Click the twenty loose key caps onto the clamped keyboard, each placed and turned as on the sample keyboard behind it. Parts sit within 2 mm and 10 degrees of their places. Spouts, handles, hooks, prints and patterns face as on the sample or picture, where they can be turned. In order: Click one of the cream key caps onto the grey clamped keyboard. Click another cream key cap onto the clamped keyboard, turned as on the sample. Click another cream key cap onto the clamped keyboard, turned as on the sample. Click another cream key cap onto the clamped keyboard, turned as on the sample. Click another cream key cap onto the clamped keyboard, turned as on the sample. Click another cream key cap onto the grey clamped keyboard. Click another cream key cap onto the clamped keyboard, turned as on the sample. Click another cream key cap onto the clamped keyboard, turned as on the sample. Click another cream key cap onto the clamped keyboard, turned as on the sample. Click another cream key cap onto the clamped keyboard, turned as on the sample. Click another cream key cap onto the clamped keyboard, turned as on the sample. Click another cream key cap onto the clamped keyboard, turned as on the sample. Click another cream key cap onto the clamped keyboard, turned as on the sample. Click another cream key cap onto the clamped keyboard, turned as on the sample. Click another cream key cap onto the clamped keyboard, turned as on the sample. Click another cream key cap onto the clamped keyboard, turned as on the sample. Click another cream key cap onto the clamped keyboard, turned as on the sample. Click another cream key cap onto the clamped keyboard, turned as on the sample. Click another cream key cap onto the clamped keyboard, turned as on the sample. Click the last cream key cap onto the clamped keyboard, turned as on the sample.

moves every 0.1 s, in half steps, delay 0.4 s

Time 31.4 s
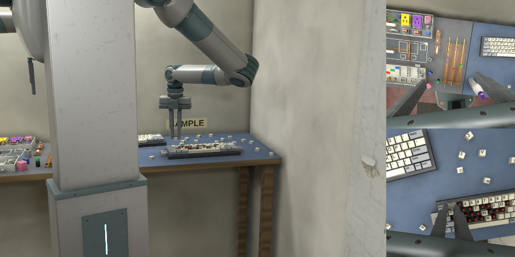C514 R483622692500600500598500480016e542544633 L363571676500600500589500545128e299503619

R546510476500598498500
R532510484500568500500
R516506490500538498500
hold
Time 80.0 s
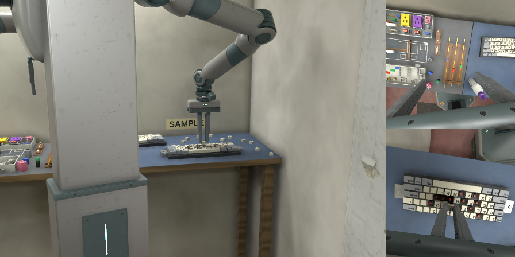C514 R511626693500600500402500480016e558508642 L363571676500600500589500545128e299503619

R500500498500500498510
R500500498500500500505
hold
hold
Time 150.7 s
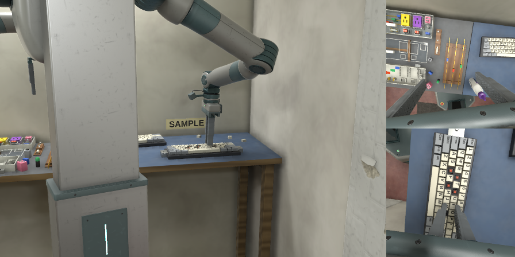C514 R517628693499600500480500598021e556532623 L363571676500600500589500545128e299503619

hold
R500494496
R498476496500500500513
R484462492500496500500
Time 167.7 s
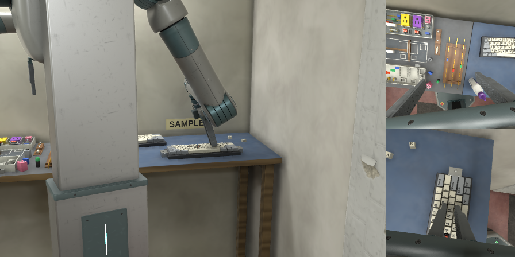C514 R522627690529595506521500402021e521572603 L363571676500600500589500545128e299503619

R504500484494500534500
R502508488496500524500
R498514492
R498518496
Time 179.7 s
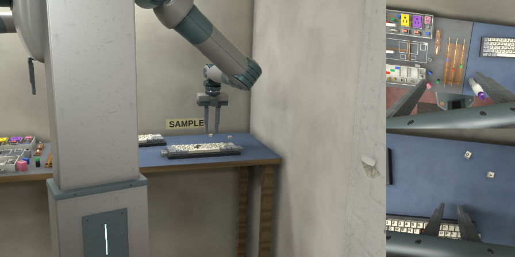C514 R522622720498599511599501515033e543546629 L363571676500600500589500545128e299503619

R546524562510504498500
R524534532
R510544512
R502544500
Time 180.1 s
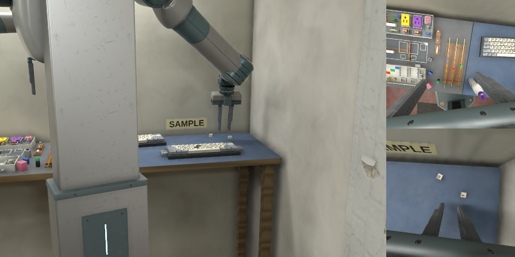C514 R539624743497598520599501510033e534542647 L363571676500600500589500545128e299503619

R498534496
R500518498
hold
hold
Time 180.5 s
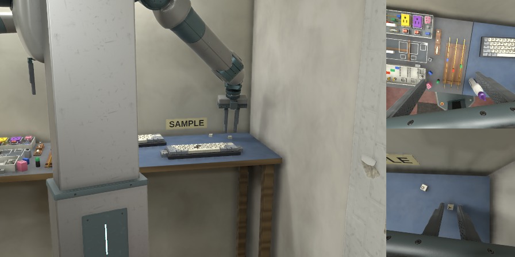C514 R544629749497597523600500509033e530542652 L363571676500600500589500545128e299503619

R498496496
hold
hold
R498496496500500500477
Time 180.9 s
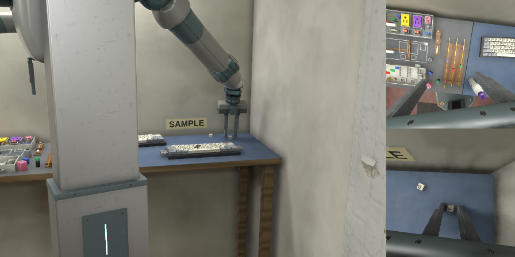C514 R544634749498597524600500509033e527543653 L363571676500600500589500545128e299503619

hold
hold
hold
hold
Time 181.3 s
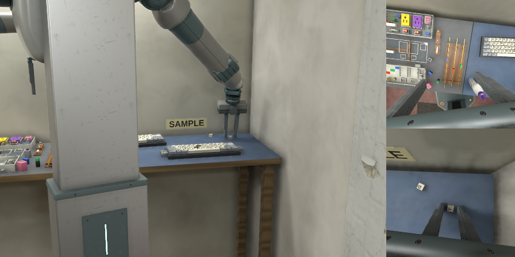C514 R544634749498597524600500509033e527543653 L363571676500600500589500545128e299503619

R498500498500500500494
hold
hold
hold
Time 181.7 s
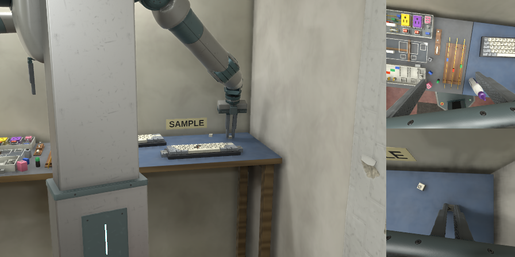C514 R544634749498597524600500509015e527543653 L363571676500600500589500545128e299503619

R498478498
R498456494500502500500
R492438484502510500500
R482434466500520500500
R462446440500540502500
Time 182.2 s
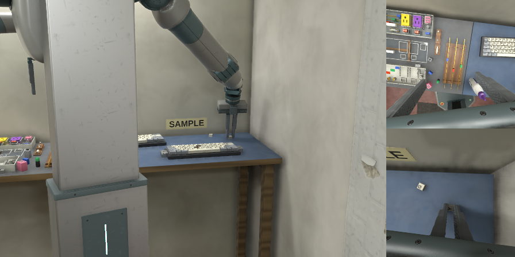C514 R544634749498597523600500509015e527543653 L363571676500600500589500545128e299503619

R446458416500558502500
R432474394500574502500e518550408
R424482382500582500500e496564410
R420492376500588500500
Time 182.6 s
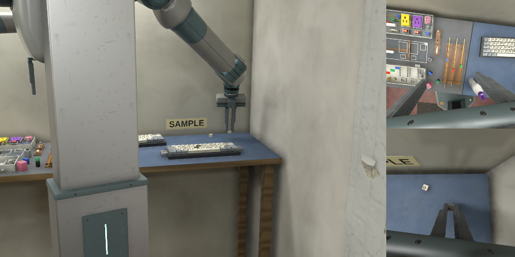C514 R542625746500597524600499502015e533543647 L363571676500600500589500545128e299503619

R420496374500590500500
R420500374498592502500
R420502374498592502500
R422508376498590500500
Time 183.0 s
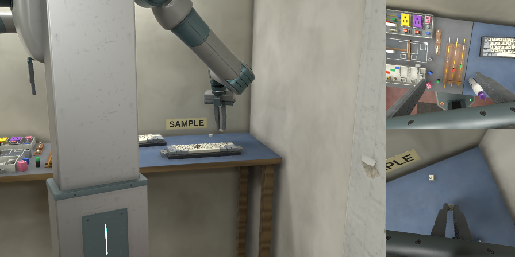C514 R531621729510597522592500461015e538550632 L363571675500600500589500545128e299503619

R422514380498586500500
R436518402498572500500
R452520428498552500500
R472514458498530500500
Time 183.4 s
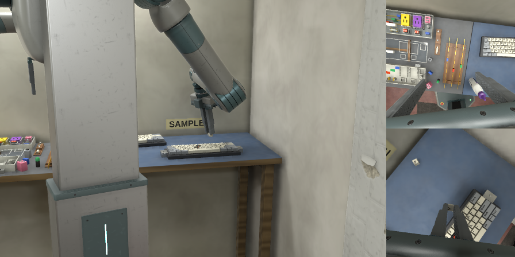C514 R516621706520597513554501416015e526566615 L363571676500600500589500545128e299503619

hold
R496502492
hold
hold
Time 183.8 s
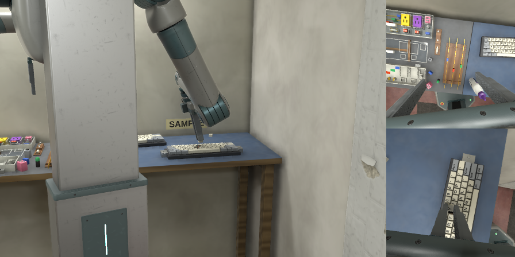C514 R507624693523597506524500403015e516574609 L363571676500600500589500545128e299503619

hold
hold
R498504498
R498510498
R498516498
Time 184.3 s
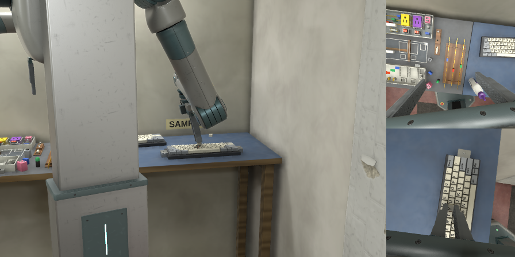C514 R506625692523597505521500402015e514575608 L363571676500600500589500545128e299503619

R498516498
R498514496
R498508496
R500504496
R500500498502500500510
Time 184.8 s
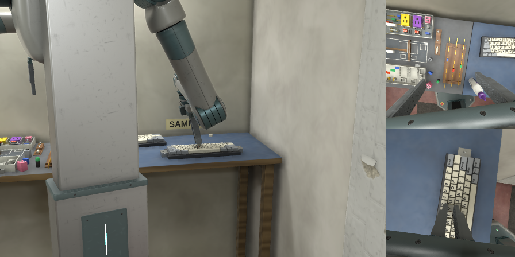C514 R506627692523597504521500402015e513575608 L363571676500600500589500545128e299503619

R500498498502500500506
hold
hold
hold
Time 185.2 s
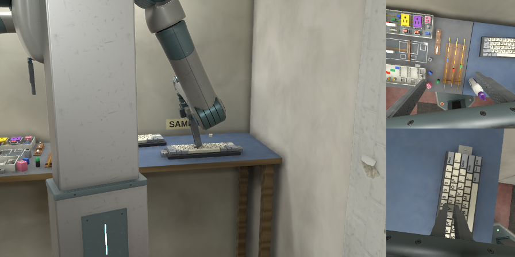C514 R506628692523597505521500402015e513576607 L363571676500600500589500545128e299503619

hold
hold
hold
R500492498
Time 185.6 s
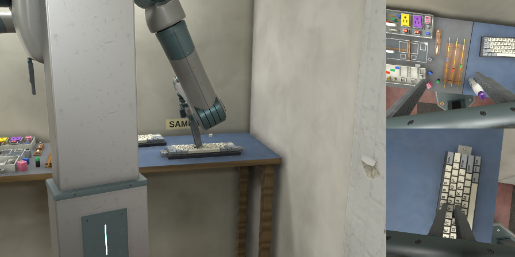C514 R506628691523597505521500402021e513576607 L363571676500600500589500545128e300503619

R500488496500500502500
R500490490496500512500
R502494484494500524500e514494496
R504498478492500534500e518492492
R504500478492500536500
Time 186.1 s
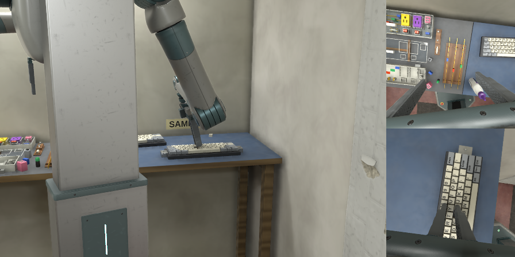C514 R506628692523597505521500402021e513576607 L363571676500600500589500545128e299503619

R502506484494500528500
R500514490
R498518494
R498516496
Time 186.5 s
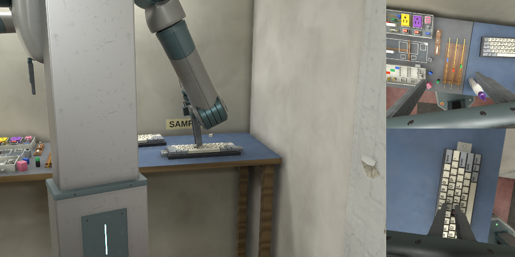C514 R506627690512599502521500402021e515575606 L363571676500600500589500545128e299503619

R498514496
hold
R498514496500500500500
hold
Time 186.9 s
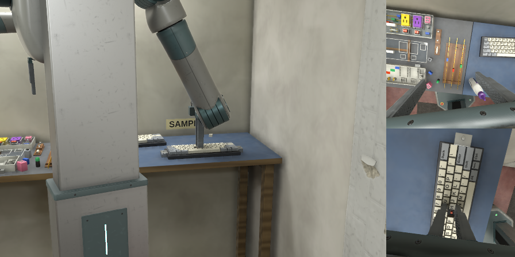C514 R507629688500600500521500402021e516575604 L363571676500600500589500545128e299503619

hold
R498494496
R500474498500500500512
R502462512500494498500
R506456532502484496500
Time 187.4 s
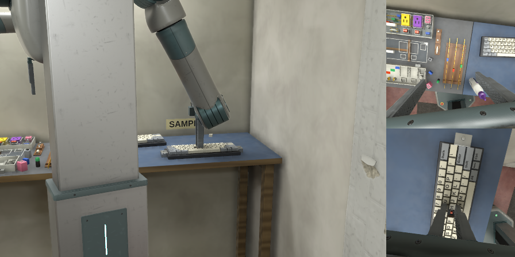C514 R507629688500600500521500402021e516575605 L363571675500600500589500545128e300503619

R514466568504466492500
R522474604506448488500
R528484632506436486500
R530490644508432486500
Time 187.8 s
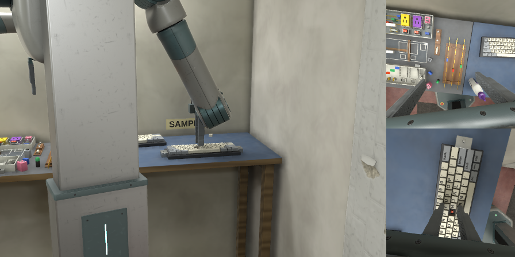C514 R507626690501600500522500403033e516574605 L363571676500600500589500545128e300503619

R530492646510430486500
R530494646514430488500
R530496646516428488500
R530502646518428490500
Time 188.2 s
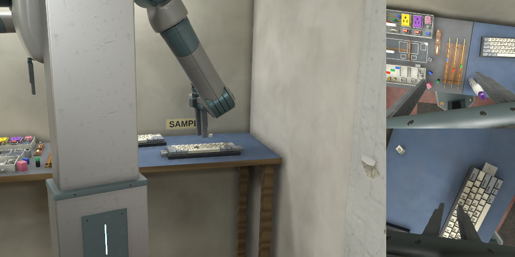C514 R511622707507600503550500414033e521568619 L363571676500600500589500545128e299503619

R530508646518430492500
R530514638518434494500
R524518610514448494500
R516522576512462496500
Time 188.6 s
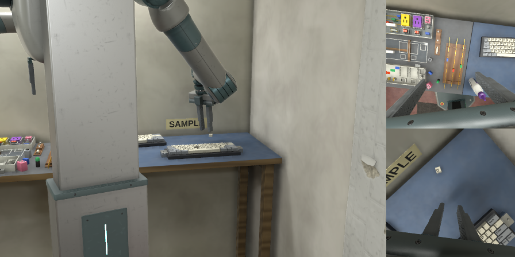C514 R517622735510598515584500446033e524556641 L363571676500600500589500545128e299503619

R506532540
R500544514
R496544502
R498536498
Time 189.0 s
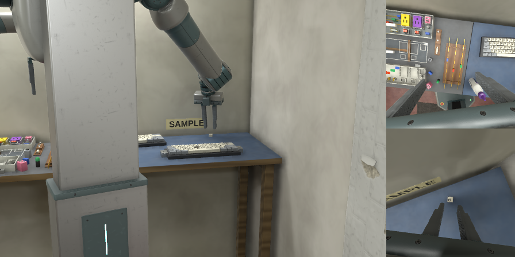C514 R521625754507597524596500473033e520550652 L363571676500600500589500545128e299503619

R498518498
hold
hold
hold
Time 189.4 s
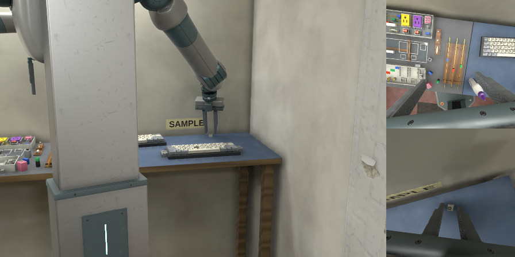C514 R522633758506596527598500479033e515549656 L363571676500600500589500545128e299503619

hold
hold
R500496498500500500477
hold
hold
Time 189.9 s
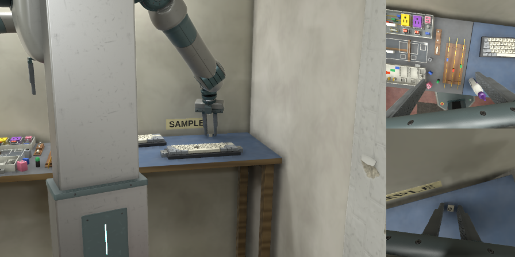C514 R522634758506596527598500479033e515550656 L363571676500600500589500545128e299503619

hold
hold
R498498496500500500494
hold
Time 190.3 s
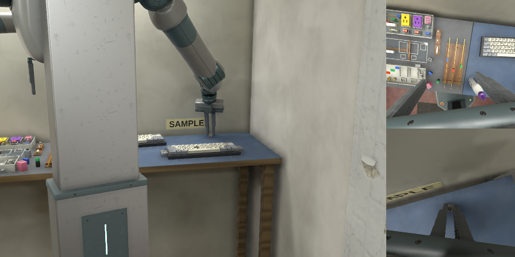C514 R522634758506596527598500479016e515549657 L363571676500600500589500545128e299503619

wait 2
R500476496
R500456494
R498436482500506500500
R490434462500516500500
R480446422500534500500
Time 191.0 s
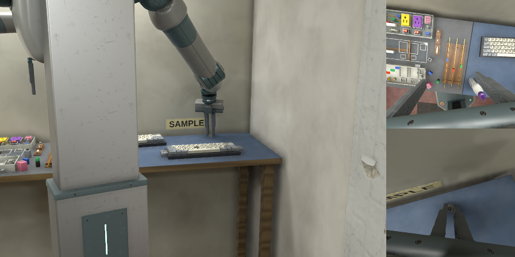C514 R521634758506596527598500479015e515549656 L363571676500600500589500545128e299503619

R472458388500550500500
R466474360500562500500
R462484348500570500500
R462492342500572500500
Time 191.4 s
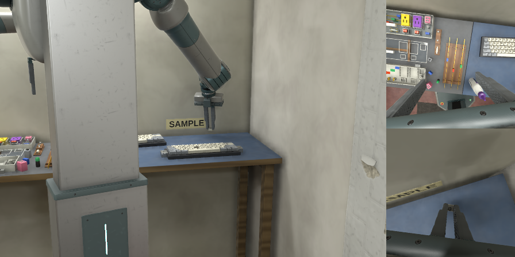C514 R520624753508596526596500471015e521551650 L363571676500600500589500545128e299503619

R462496342498572500500
R462502342498572500500
R462506344498574500500
R462512346498572500500
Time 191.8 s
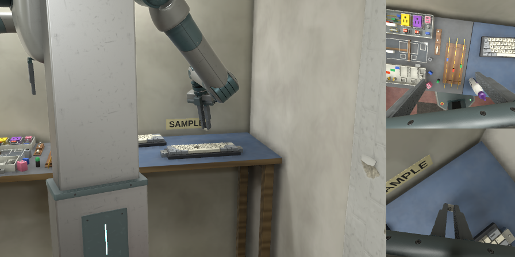C514 R515621732516596523581500442015e525558636 L363571675500600500589500545128e299503619

R464514354498568500500e444552410
R470518382498554500500e452540428
R480518416500538500500e464526450
R488514454498522500500
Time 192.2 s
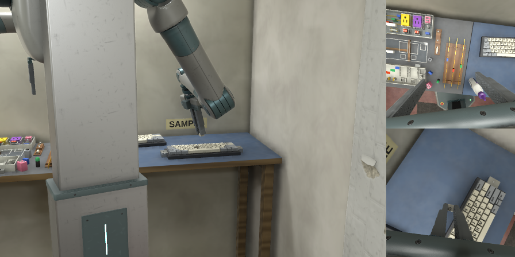C514 R508621703524596513546501411015e518571614 L363571676500600500589500545128e299503619

R494506478
hold
hold
hold
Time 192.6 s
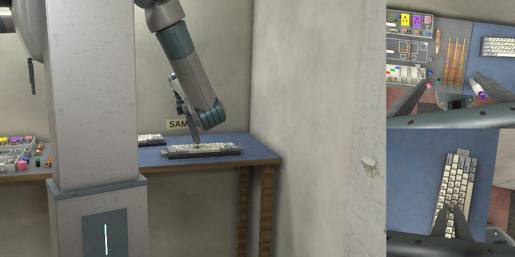C514 R504624688527596507523500403015e513576605 L363571675500600500589500545128e299503619

hold
hold
hold
hold
hold
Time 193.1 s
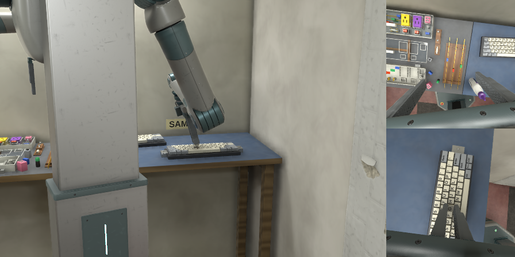C514 R504625686527596505520500402015e511577603 L363571676500600500589500545128e299503619

R500504498
R500510498
R500516498
R500516498
R500514498
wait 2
R500500498502500500510
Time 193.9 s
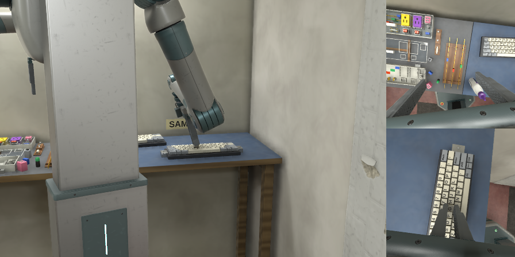C514 R504626686527596505520499402015e511577603 L363571676500600500589500545128e299503619

R500500498502500500506
hold
hold
hold
